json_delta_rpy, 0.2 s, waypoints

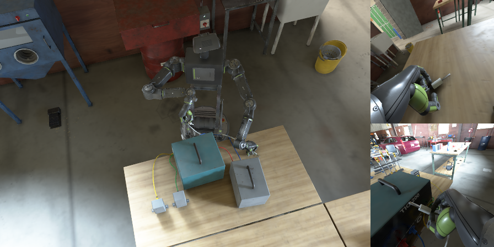R 489 -79 255, 51 38 -77, 59 -81 0, 0, tips 16 35 106, 19 53 109, 7 45 63, -10 43 56, -22 42 51. L 561 402 -3, 17 18 -97, 71 -71 -1, 15, tips 17 -26 107, 17 -68 108, 6 -43 75, -10 -40 67, -21 -39 59. Base. Camera 1520 112 2040, -50 -10 -86, -10 99 -6

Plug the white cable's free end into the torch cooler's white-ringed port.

{"right": {"position": {"x": 0.1, "y": 0.1, "z": 0.0}, "thumb": {"thumb_x": 2.0, "thumb_y": 9.6, "thumb_z": -4.6}, "index": {"index_x": 2.1, "index_y": -9.2, "index_z": -5.6}, "middle": {"middle_x": 0.0, "middle_y": 0.0, "middle_z": 0.1}, "ring": {"ring_x": 0.1, "ring_y": -0.4, "ring_z": 0.0}, "little": {"little_x": 0.3, "little_y": 0.0, "little_z": 0.0}}, "left": {"position": {"x": -0.5, "y": -0.1, "z": -3.5}, "thumb": {"thumb_x": 0.0, "thumb_y": -0.1, "thumb_z": 0.0}, "index": {"index_x": 0.0, "index_y": 0.1, "index_z": 0.0}, "middle": {"middle_x": 0.0, "middle_y": 0.2, "middle_z": -0.1}, "ring": {"ring_x": 0.0, "ring_y": 0.1, "ring_z": -0.1}, "little": {"little_x": 0.3, "little_y": 0.0, "little_z": -0.3}}, "base": {"forward": 0.1, "left": -0.2, "turn_left": 0.0}}
